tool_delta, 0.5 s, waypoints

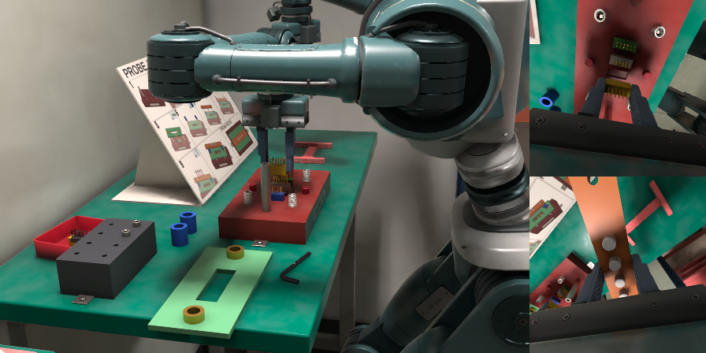R 63 257 1410, 0 100 0, 68 0 73, 40. L 11 357 1112, 0 100 0, 97 0 -24, 35. Base. Camera 456, -1 32 95, 100 3 0

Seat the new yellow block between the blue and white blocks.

R500500499500500500490 L500499534500500500465 B500500500
